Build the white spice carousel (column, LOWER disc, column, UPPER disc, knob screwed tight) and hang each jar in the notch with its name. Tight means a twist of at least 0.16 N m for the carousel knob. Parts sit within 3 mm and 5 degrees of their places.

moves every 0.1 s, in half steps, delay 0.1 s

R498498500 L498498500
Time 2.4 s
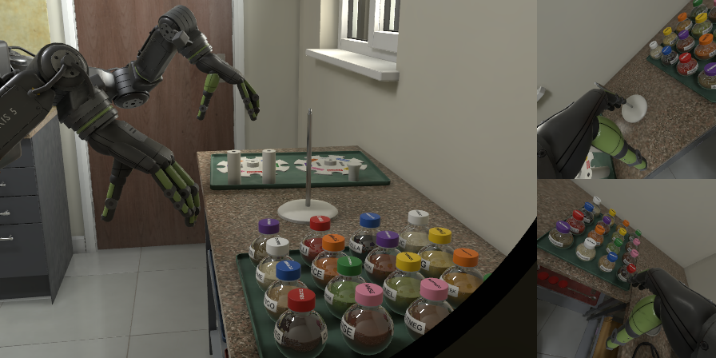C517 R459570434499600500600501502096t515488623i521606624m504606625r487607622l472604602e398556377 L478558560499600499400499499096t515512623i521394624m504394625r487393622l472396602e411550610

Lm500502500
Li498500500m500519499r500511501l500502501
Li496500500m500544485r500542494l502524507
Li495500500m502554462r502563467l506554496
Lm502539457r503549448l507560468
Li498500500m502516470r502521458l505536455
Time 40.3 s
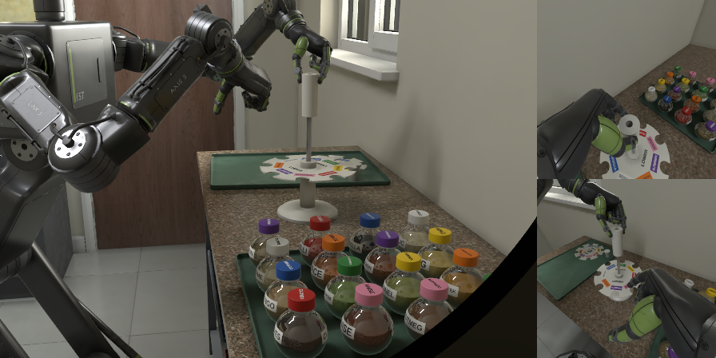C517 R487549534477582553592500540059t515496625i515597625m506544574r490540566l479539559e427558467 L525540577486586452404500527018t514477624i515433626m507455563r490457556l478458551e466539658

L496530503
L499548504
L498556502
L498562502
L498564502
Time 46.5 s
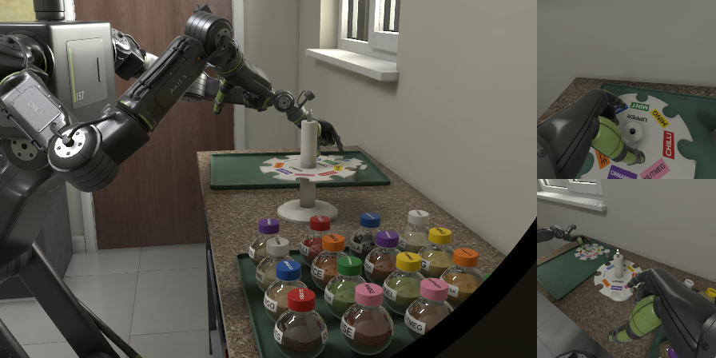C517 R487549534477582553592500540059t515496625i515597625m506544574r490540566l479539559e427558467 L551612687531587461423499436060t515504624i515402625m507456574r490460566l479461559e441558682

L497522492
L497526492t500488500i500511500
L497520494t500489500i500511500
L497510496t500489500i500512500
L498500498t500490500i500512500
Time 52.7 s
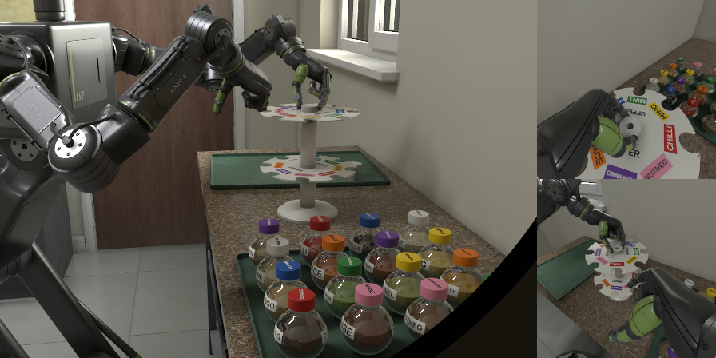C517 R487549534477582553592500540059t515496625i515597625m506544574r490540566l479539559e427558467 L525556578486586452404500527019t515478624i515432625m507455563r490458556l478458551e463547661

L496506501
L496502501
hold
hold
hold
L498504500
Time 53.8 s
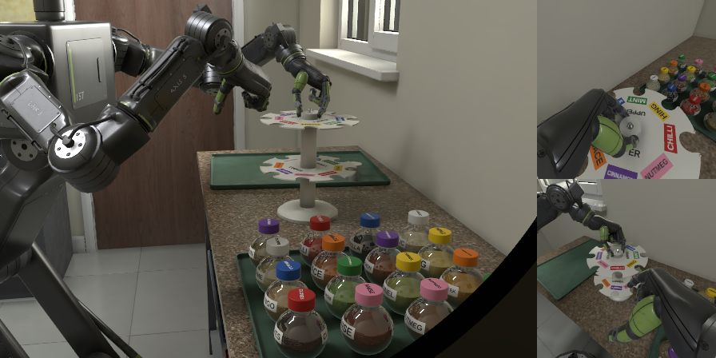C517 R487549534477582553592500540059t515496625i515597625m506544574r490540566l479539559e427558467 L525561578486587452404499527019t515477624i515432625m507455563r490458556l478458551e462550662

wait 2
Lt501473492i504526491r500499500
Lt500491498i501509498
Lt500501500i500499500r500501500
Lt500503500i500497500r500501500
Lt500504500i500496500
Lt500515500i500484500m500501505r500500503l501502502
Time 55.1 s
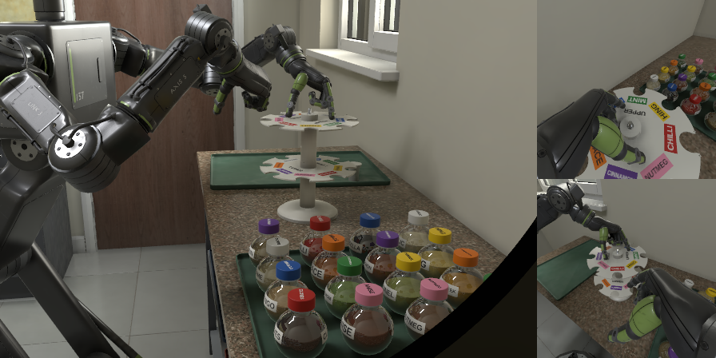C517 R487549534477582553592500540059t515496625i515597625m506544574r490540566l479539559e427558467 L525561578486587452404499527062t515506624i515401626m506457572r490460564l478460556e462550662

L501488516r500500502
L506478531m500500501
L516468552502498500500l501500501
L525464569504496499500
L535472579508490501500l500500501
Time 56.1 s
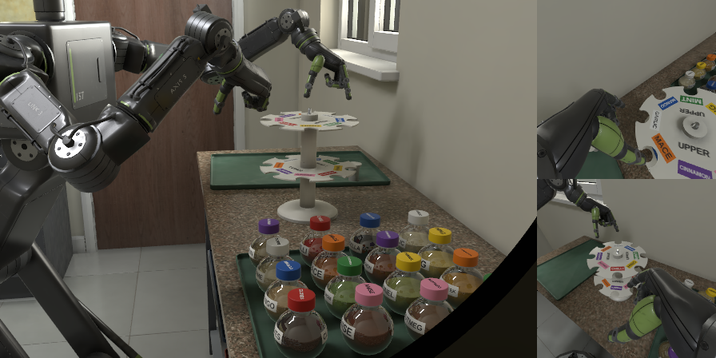C517 R487549534477582553592500540059t515496625i515597625m506544574r490540566l479539559e427558467 L541554610492592462401496512063t515506624i515401626m506457574r490460566l478461560e461540668

L541548568520478498500
L538558562520478500500
L534568555518480501500
L531572549518482499500
L529576546518482499500
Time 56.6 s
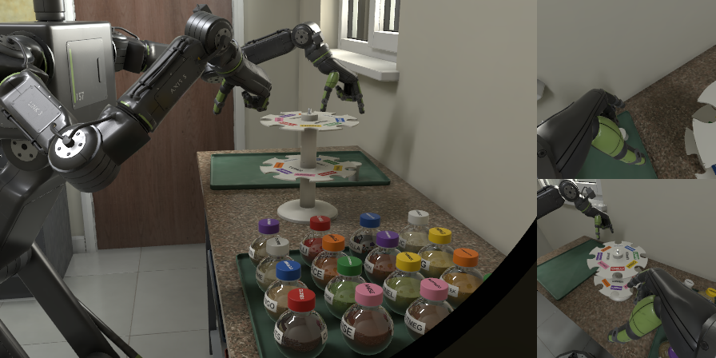C517 R487549534477582553592500540059t515496625i515597625m506544574r490540566l479539559e427558467 L553570628497598478401495491063t515506624i515401626m506457574r490460566l478461560e461542666

L526578544518480499500
L526578544518480499500
L526576542516482499500
L524574540516482499500
L521568535514484499500
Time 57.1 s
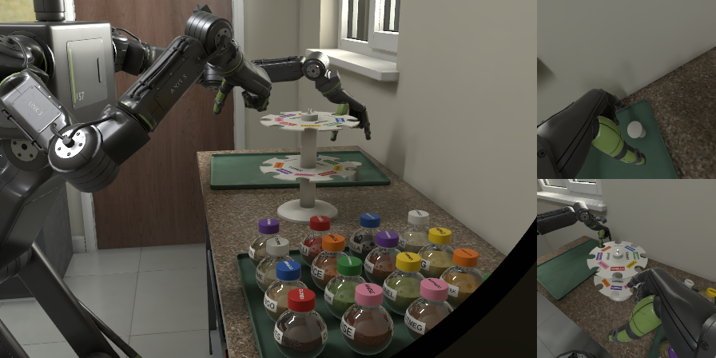C517 R487549534477582553592500540059t515496625i515597625m506544574r490540566l479539559e427558467 L561593641499600494404498473063t515506624i515401626m506457574r490460566l478461560e464548659

L514554522510490500500
L504538509
L498516502e504500489
L496502499
hold
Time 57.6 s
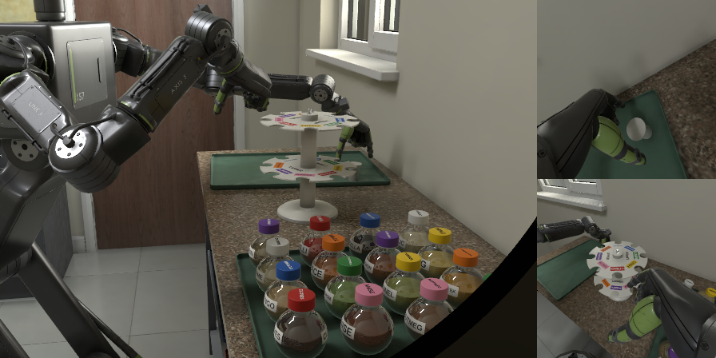C517 R487549534477582553592500540059t515496625i515597625m506544574r490540566l479539559e427558467 L564604646499600500406499467063t515506624i515401626m506457574r490460566l478461560e465549654

hold
hold
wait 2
L495496497
hold
hold
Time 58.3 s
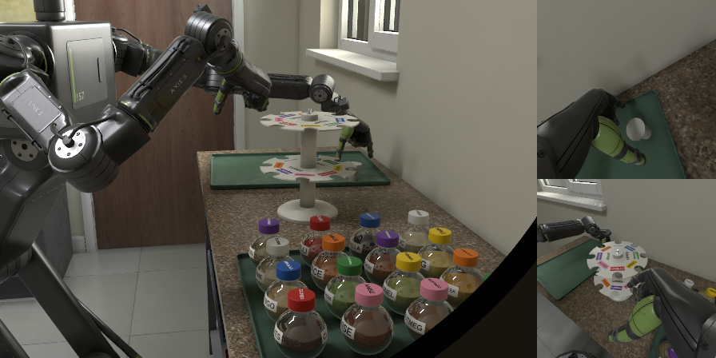C517 R487549534477582553592500540059t515496625i515597625m506544574r490540566l479539559e427558467 L564604645499600500406499467063t515506624i515401626m506457574r490460566l478461560e465550654

L498496500
hold
L498502498t500488500i500511500
L496514499
L494522499t500490499i500509499
L494522499t500490499i500509499
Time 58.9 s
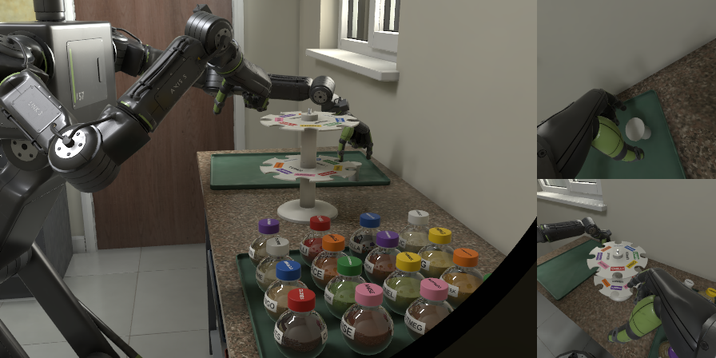C517 R487549534477582553592500540059t515496625i515597625m506544574r490540566l479539559e427558467 L564607645499600500406499467046t515495625i515412626m506457574r490460566l478461560e465551653

L496514499t500488500i500511500
Lt500488500i500512500
Lt500490500i500512500
Lt500491500i500512500
Lt500501500i500502500
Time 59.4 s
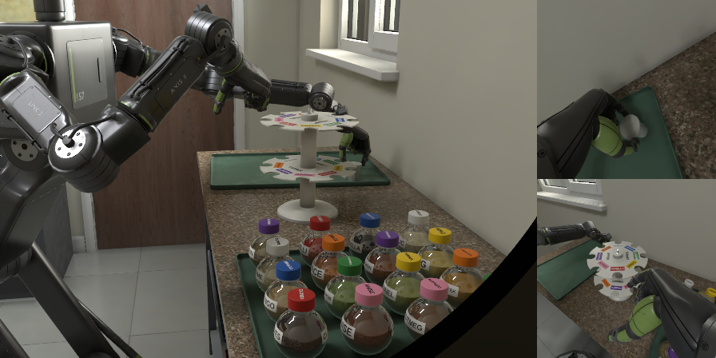C517 R487549534477582553592500540059t515496625i515597625m506544574r490540566l479539559e427558467 L564609645499600500406499467025t515481624i515426626m506457574r490460566l478461560e465552653

Lt501494499i502508498m500500498r500500498l500500499
Lt501487497i502514496m500500497r500500497l501500497
Lt501484497i502515496m500500497
L498498498t501481496i501517496m500500497r500500497l501499497
Lm500500497r500500497
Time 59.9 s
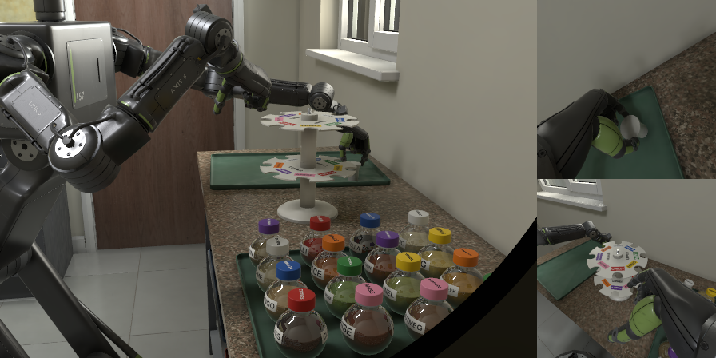C517 R487549534477582553592500540059t515496625i515597625m506544574r490540566l479539559e427558467 L564610645499600500406499467024t515481624i515429625m506457571r490460563l479461557e465552653

Lm500500497r500500497l501499498
R498498490 L496486499500498500500i503517496m500500497r500500497l500500498
R497498472500504500500 L496470499500494500500
R496498446500506500500 L498444500500488498500m500500497r500499497l500500498
R495498420500508500500 L497418496500482498500
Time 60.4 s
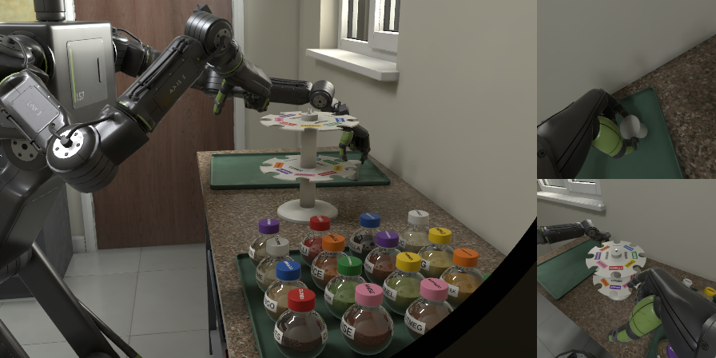C517 R487549530478582553592500538059t515496625i515597625m506544574r490540566l479539559e424558464 L564606646499600500407499464024t515481624i515428625m506457566r490460559l479460554e465550654

R495498403500510500500 L495402493500478500500
R493498398500512500500 L490396490500474500500m500499498r499499499l500499499
R495500397500512500500 L487396484500472500500e516452487
R497500403500510500500 L484400477500472502500e514450479
R495498420500508500500 L478404467500472502500m500499499r500499499l500499499e517456470
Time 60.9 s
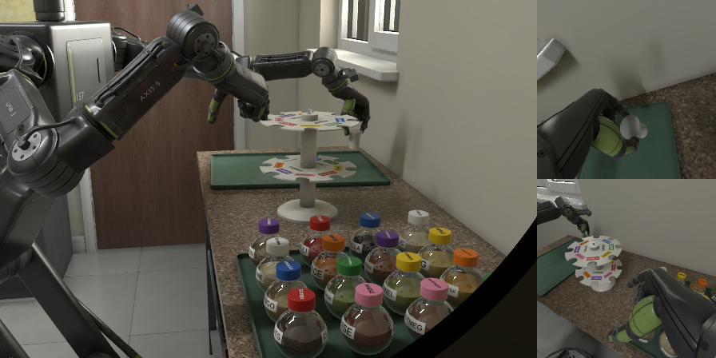C517 R487549504484582555596500528059t515496625i515597625m506544574r490540566l479539559e413556454 L562579643500600499418500443024t515481624i515428625m506456563r490458557l479459552e468538653

R498498443498506500500 L472408458500470500500e516460467
R498498468498504500500 L466416447500470500500e514462463
R498498488 L459426440500470500500e515466459
L455436433500470502500e513468451
R496498503500500500500 L452444425500470502500
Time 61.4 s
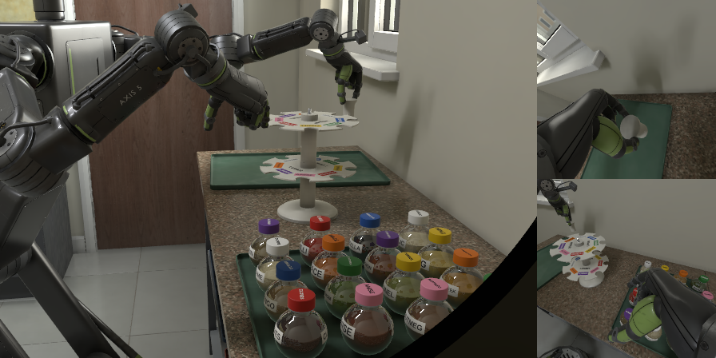C517 R487549493486582555597500525059t515496625i515597625m506544574r490540566l479539559e410555452 L554557629500600499437500422025t515481624i515428625m506455562r490457556l478458551e472529644

L449456424500474502500
L452466427500478500500e509472452
L454474429498478500500e503442463
R498498502 L452476425498478500500e495416464
L447476422498478502500e491412451
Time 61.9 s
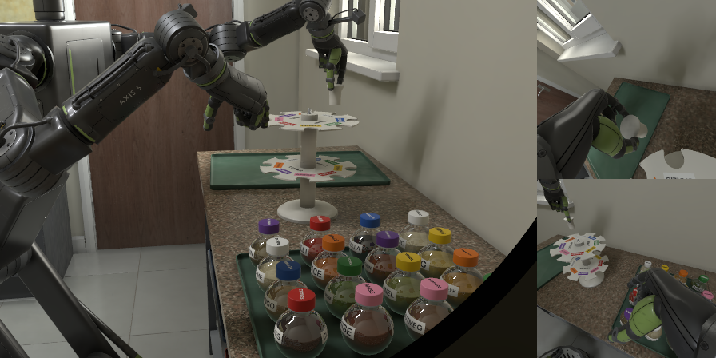C517 R487549493486582555597500525059t515496625i515597625m506544574r490540566l479539559e410555452 L541547609500600500457500410024t515481624i515428625m506455562r490457556l478458551e473516634

L444478419498476502500t503482496e486420435
L444478417498476500500e483430428
L447480420498476500500e478442423
L450480428498478500500e475454421
L462484446498484500500t501483497e480470435
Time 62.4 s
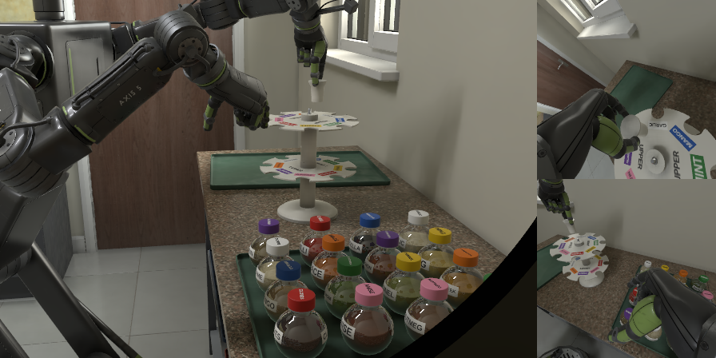C517 R487549493486582555597500525059t515496625i515597625m506544574r490540566l479539559e410555452 L527541586500600500478500402024t516481624i515428625m506455562r490457556l478458551e468498616

L473490464498490502500e485486452
L485496484e493494473
L494498499
hold
L497500505500500500500
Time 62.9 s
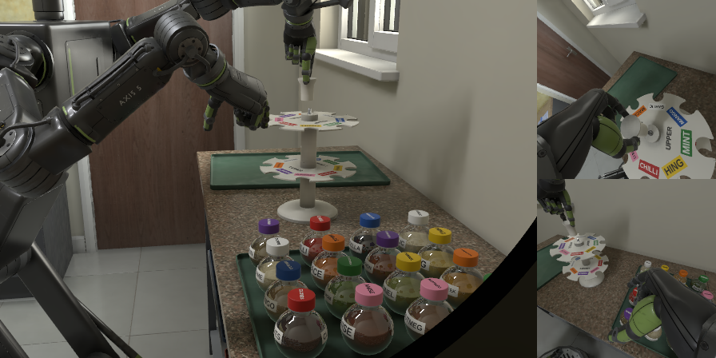C517 R487549493486582555597500525059t515496625i515597625m506544574r490540566l479539559e410555452 L523540579499600500485500401025t516481624i515428625m506455562r490457556l478458551e466495610

hold
L496498503
hold
R499496504 L497498505
R499496508 L497500507
Lt500482496
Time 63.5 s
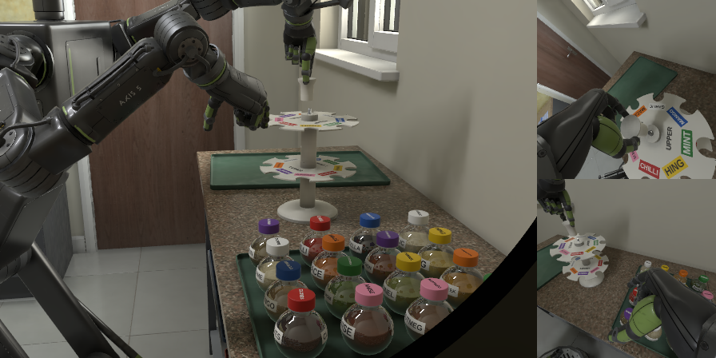C517 R487549493486582555597500525059t515496625i515597625m506544574r490540566l479539559e411555452 L523540579499600500485500401025t516481624i515428625m506455562r490457556l478458551e466495610

hold
hold
hold
B501496504
B504487513
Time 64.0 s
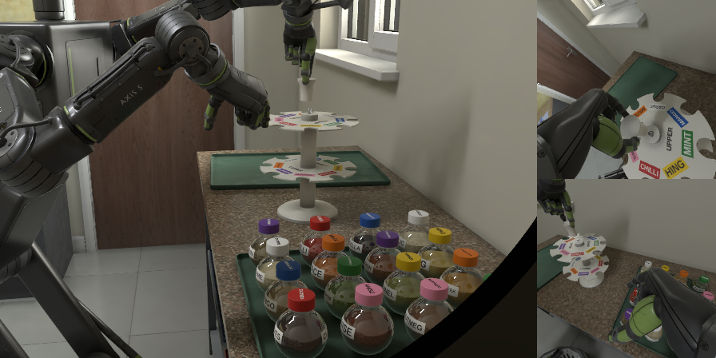C517 R487549494486582555597500525059t515496625i515597625m506544574r490540566l479539559e411555452 L523540580499600500485500401024t515481624i515428625m506455562r490457556l478458551e466495610

B507475524
B510465533
B513457541
B515451546
B517448550
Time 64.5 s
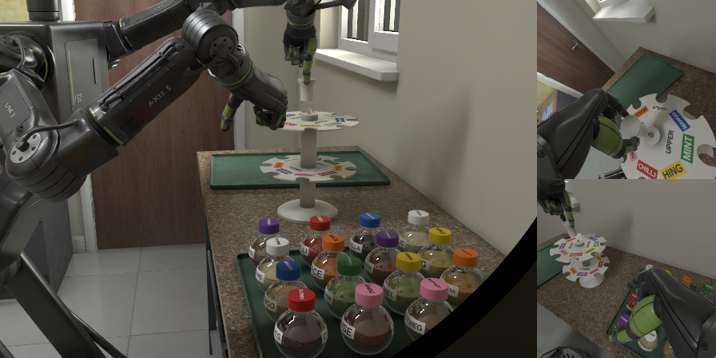C517 R498549489480582553593500536059t515496625i515597625m506544574r490540566l479539559e430555437 L523540579499600500496500400024t515481624i515428625m506455562r490457556l478458551e463495601

B517448551
B516450549
B515454545
B513460539
B509468531
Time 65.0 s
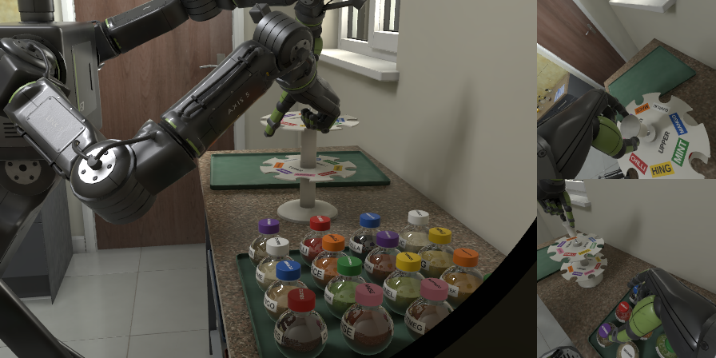C517 R517549484469582548584500553059t515496625i515597625m506544574r490540566l479539559e458555422 L525540577500600500516500401024t515481624i515428625m506455562r490457556l478458551e461495590

B506478521
B503489510
hold
hold
hold
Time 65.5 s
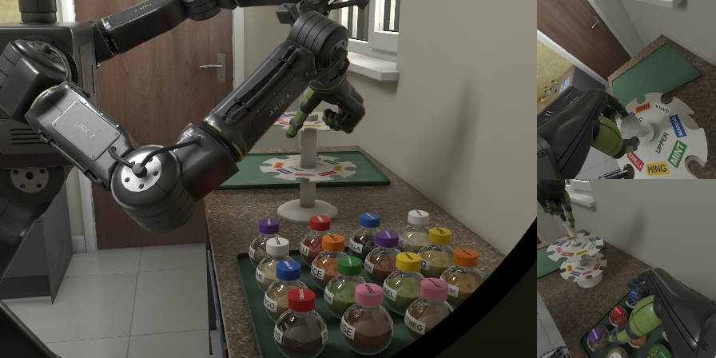C517 R521549485468582547582500557059t515496625i515597625m506544574r490540566l479539559e464555419 L525540578500600499520500402024t515481624i515428625m506455562r490457556l478458551e461494588

hold
hold
hold
hold
hold
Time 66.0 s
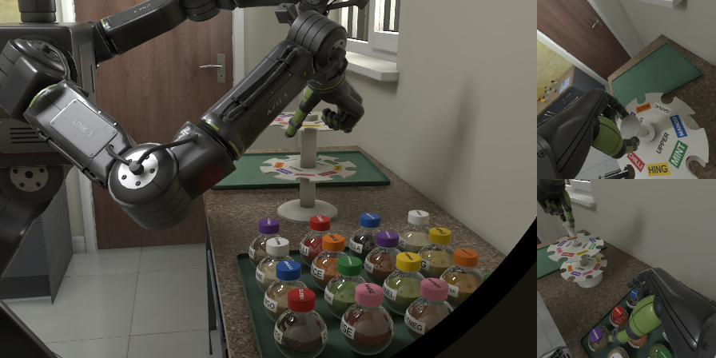C517 R521549484467582547582500557059t515496625i515597625m506544574r490540566l479539559e464555419 L525540577499600500520500402024t515481624i515428625m506455562r490457556l478458551e461495587

hold
hold
L496500501
L496506501
L496508503
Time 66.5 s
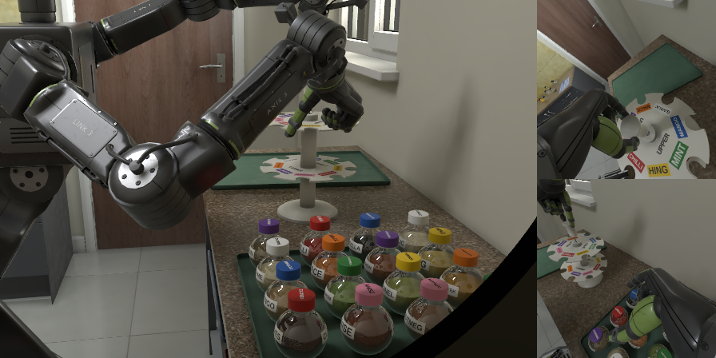C517 R521549484468582547582500557059t515496625i515597625m506544574r490540566l479539559e464555419 L525540577500600500520500402024t515481624i515428625m506455562r490457556l478458551e461495587

L495508505
L494508503
L496508503
L496508503
L496508503
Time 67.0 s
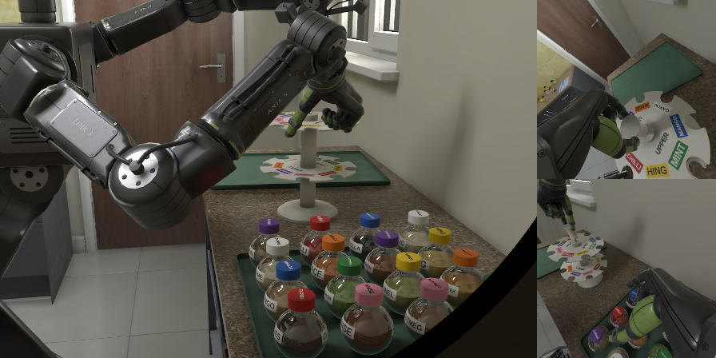C517 R521549484468582547582500557059t515496625i515597625m506544574r490540566l479539559e464555419 L525543578500600500520500402024t515481624i515428625m506455562r490457556l478458551e461496588

L496508501
L496506501
L496508503
L496498503
hold
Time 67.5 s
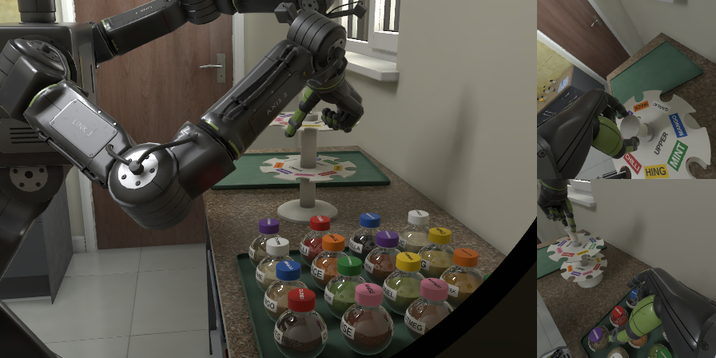C517 R521549484468582547582500557059t515496625i515597625m506544574r490540566l479539559e464555419 L524545578500600500520500402024t515481624i515428625m506455562r490457556l478458551e461497589

hold
hold
Lt502483497
hold
L496496503
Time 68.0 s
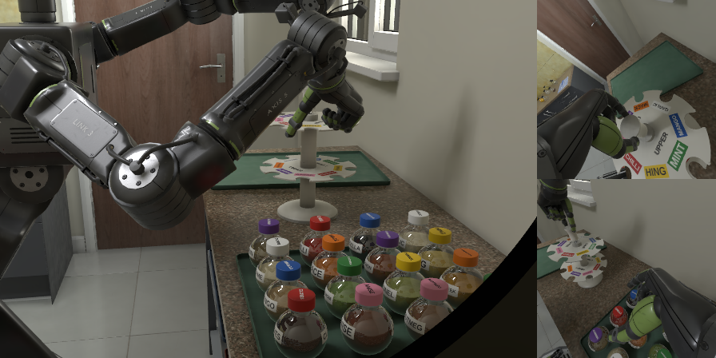C517 R521549484468582547582500557059t515496625i515597625m506544574r490540566l479539559e464555419 L524545577500600500520500402024t516481624i515428625m506455562r490457556l478458551e461497589

L496490503
L496488501
L496492501
hold
hold
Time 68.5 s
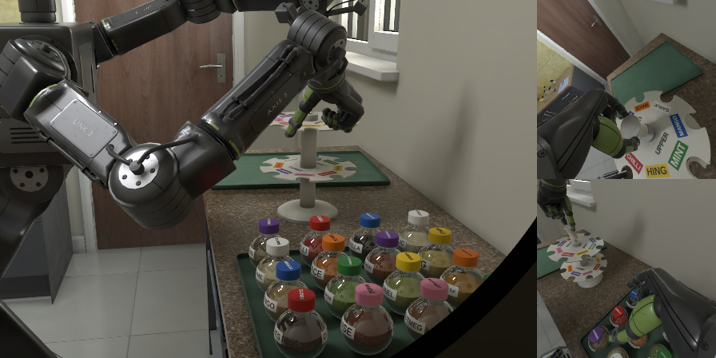C517 R521549484468582547582500557059t515496625i515597625m506544574r490540566l479539559e464555419 L524543577500600500520500402025t516481624i515428625m506455562r490457556l478458551e461496588

hold
L498502500
L498506500
L496508501
L496508501
L496508503
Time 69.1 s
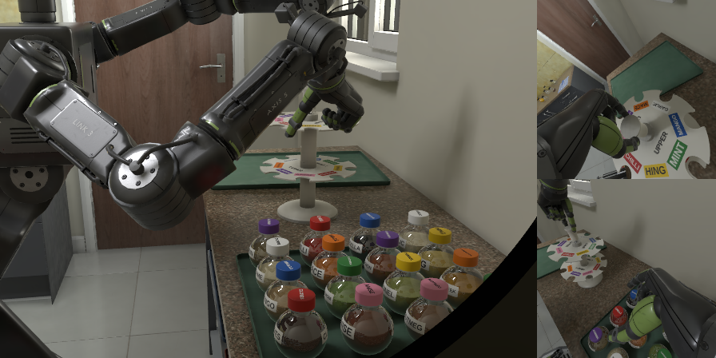C517 R521549484468582547582500557059t515496625i515597625m506544574r490540566l479539559e464555419 L525545577500600500520500402025t516481624i515428625m506455562r490457556l478458551e462497588

L496508503
L496508503
L496508503
L496504503
L496498503
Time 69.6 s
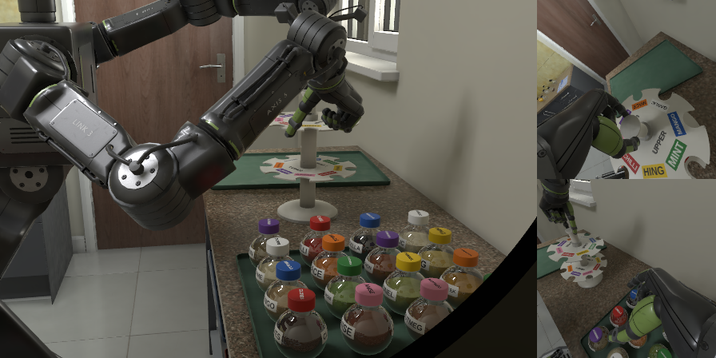C517 R521549484468582547582500557059t515496625i515597625m506544574r490540566l479539559e464555419 L525547577500600500520500402025t516481624i515428625m506455562r490457556l478458551e462498589

hold
hold
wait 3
L496498503500520500500t501474493i503524493m500500501
L496498503500544500500t502471492i504527492
L496500503500570500500t502470491i504528491
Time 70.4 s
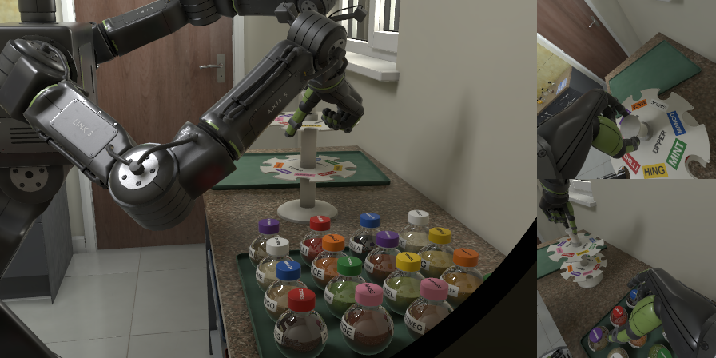C517 R521549484468582547582500557059t515496625i515597625m506544574r490540566l479539559e464555419 L525547577499600500509500400024t516481624i515428625m506455563r490457556l478458551e460496593

L498500502500592498500e467476573
L498500502500602498500
L498500500500604500500t502472492m500500499
L498500500500604500500e457510585
L498500500500604500500
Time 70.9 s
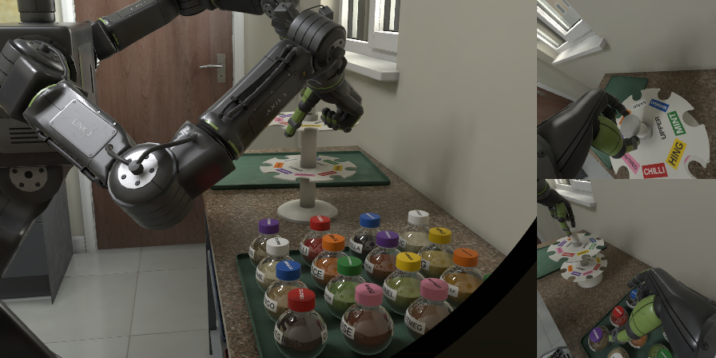C517 R521549484468582547582500557059t515496625i515597625m506544574r490540566l479539559e464555419 L525547577500600500429500430024t516480624i516428625m506455563r490457556l478458551e449493616

L498502498500604500500
L496502499498602498500e465540565
L496502499498598498500
L496502501500590500500
L496502501500586500500
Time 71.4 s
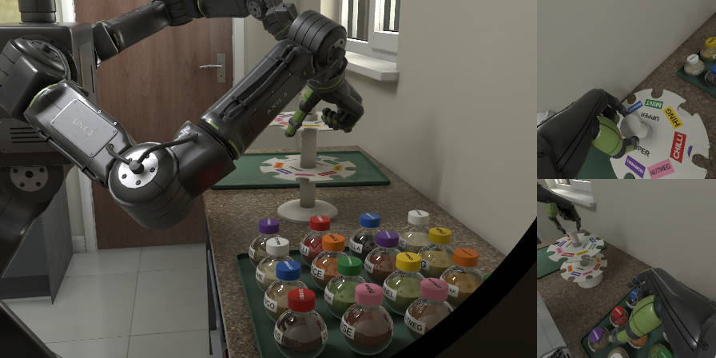C517 R521549485468582547582500557059t515496625i515597625m506544574r490540566l479539559e464555419 L525547577500600500402500518023t516480624i516428625m506455562r490457556l478458551e440503631

L496502501498586500500
L496502501498588502500
L496504501500590502500
L496504499500594500500
L494504499500598502500
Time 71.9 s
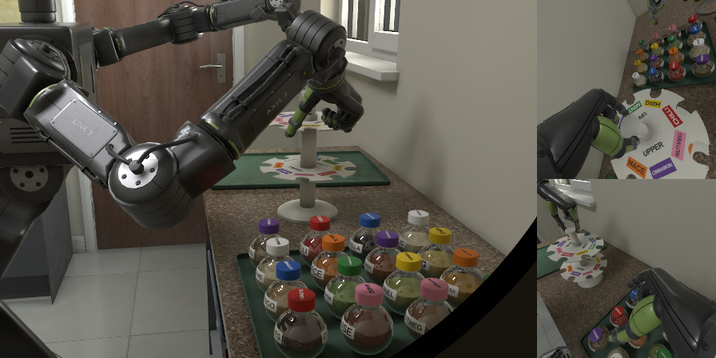C517 R521549484468582547582500557059t515496625i515597625m506544574r490540566l479539559e464555419 L525547577501600500455501589023t515480624i516428625m506455562r490457556l478458551e448514627

L494504501500598502500
L494504501500584502500
L492504501500566502500
L492502501500538502500t504472492i503529491
L492502501501514504500
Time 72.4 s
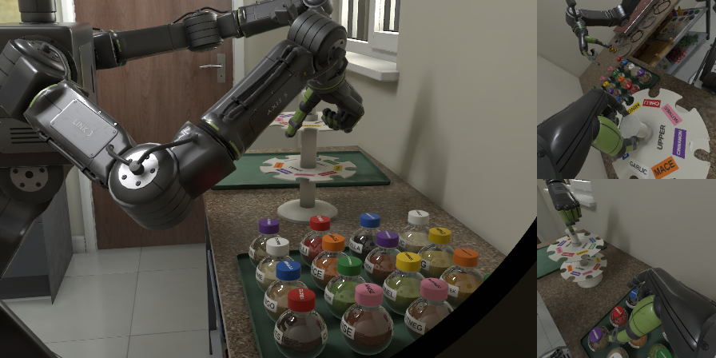C517 R521549484468582547582500557059t515496625i515597625m506544574r490540566l479539559e464555419 L525547576501600499519501598024t515480624i516428625m506455562r490457556l478458551e461515607

hold
hold
Lt503477494i503524493
L492500501502496502500t501491498i501509498
L494500503502480502500t500501500i500499500e485498527
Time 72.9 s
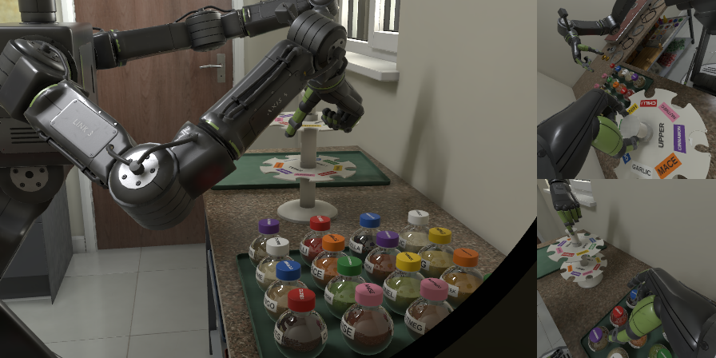C517 R521549484468582547582500557059t515496625i515597625m506544574r490540566l479539559e464555419 L525547576500600499522501598024t516480624i515428625m506455562r490457556l478458551e461515606

L494500503500458502500t500503500i500497500
L494500503498434500500t500504500i500495500
L496500503498414500500t500511500i500489500m500501505r500502503l500501501
L496496503498404500500t500509500i500490500m500501506r500502506l501502505e439490578
L498496500498400500500t500505500i500495500m500500506r500502506l500501504
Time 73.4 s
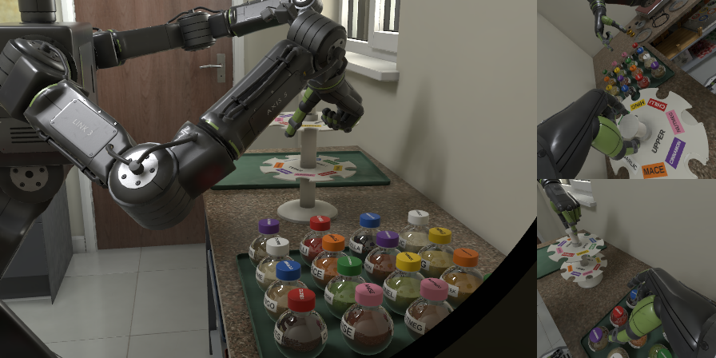C517 R521549485468582547582500557059t515496625i515597625m506544574r490540566l479539559e464555419 L525547577499600500467500594037t515489624i515418626m506456565r490459558l478459552e449514626

L498496498498404500500m500500506r500500503l500501503e452462539
L497496496498410498500m500500505r500500502l501502503
L498496498500414500500m500501504r500500502e478450502
L498498500498414500500r500500502l501501502
L498496500498412500500r500500502
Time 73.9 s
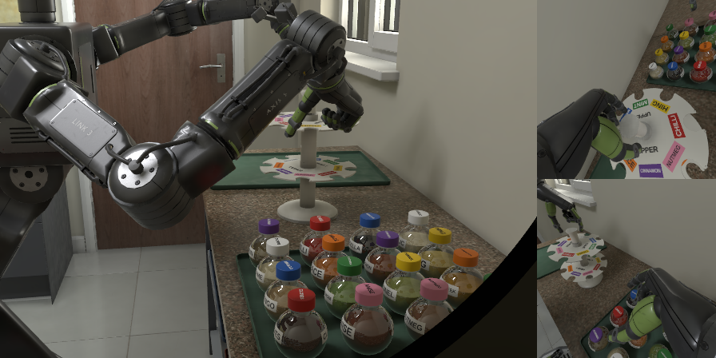C517 R521549484468582547582500557059t515496625i515597625m506544574r490540566l479539559e464555419 L525547577499600500404500528040t515491624i515416625m506457574r490460564l479462558e440502631

L498496500498406500500r500500502l500499501
L498498500500398500500e530452440
L498498500500396502500l500499501
L498496500500394500500
L498498500500394500500l500500501e548482408
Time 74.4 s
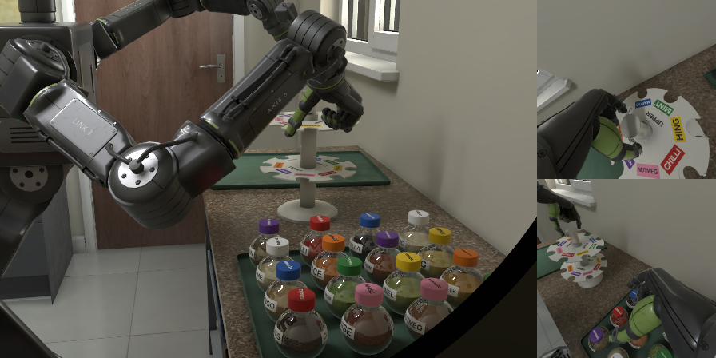C517 R521549484468582547582500557059t515496625i515597625m506544574r490540566l479539559e464555419 L525547577500600499415499447040t515491624i515416625m506457574r490460566l479461559e448492616

L496498501500394502500e545486400
L494496501498394502500
L494498501498398502500e544520407
L496500501500414502500
L496500501500436500500
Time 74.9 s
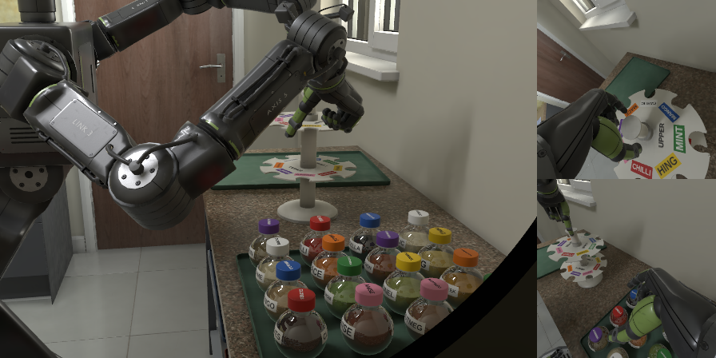C517 R521549484468582547582500557059t515496625i515597625m506544574r490540566l479539559e464555419 L525546577500600499496499400040t515491624i515416625m506457574r490460566l479461560e459493592

L494500501500464500500
L494498503500488500500
L496498501500498500500
L496498501
Lt500495500i500504500
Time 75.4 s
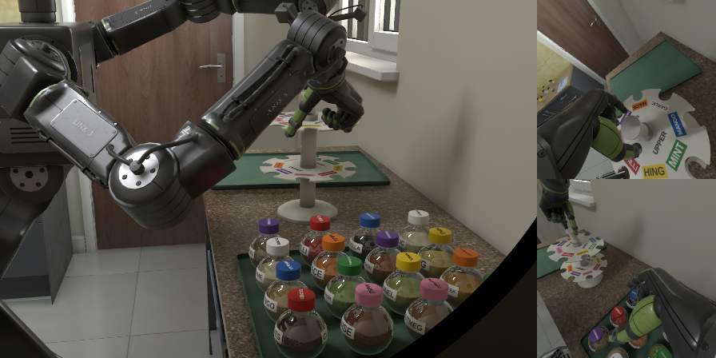C517 R521549484468582547582500557059t515496625i515597625m506544574r490540566l479539559e464555419 L524547577500600500520500402040t515491624i515416625m506457574r490460566l479461560e461496588

L498500500t500488500i500512500
Lt500488500i500512500
L498498500500504500500t500490500i500512500
L498498500500508500500t500503500i500501500
L496498503500518500500t501494499i502511498m500500499r500500499l500500499
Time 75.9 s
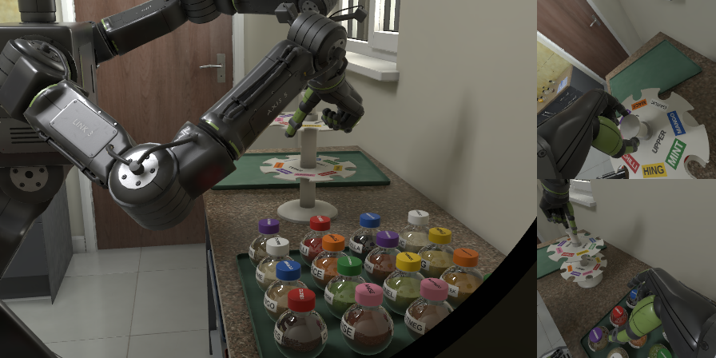C517 R521549484468582547582500557059t515496625i515597625m506544574r490540566l479539559e464555419 L525547577499600500518500402025t515481625i515426626m506457574r490460566l479461560e461496588

L496500503500534500500t501482496i503521494m500500497r500500497l501500497
L500500502498564498500t502473493i504529491e476474549
L500500500498590498500i503527491m500500497r500500497l501499497
L498500500500602500500t503472493i504529491m500500497r500500497l501500497
L500500500500604500500m500500497r500500497l500500498e459494585
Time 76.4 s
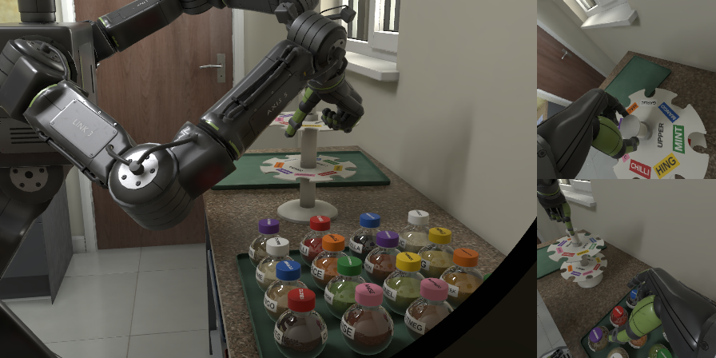C517 R521549484468582547582500557059t515496625i515597625m506544574r490540566l479539559e464555419 L525547577499600500463499407023t515480624i514428625m506457570r490460562l479460556e453490604

L500500498500604498500t503472492m500500497r500500497l500500498
L498502498500604498500
L498502498498604500500m500500497r500499497l500499498e461530578
L500502498498602500500
L499502496500596498500
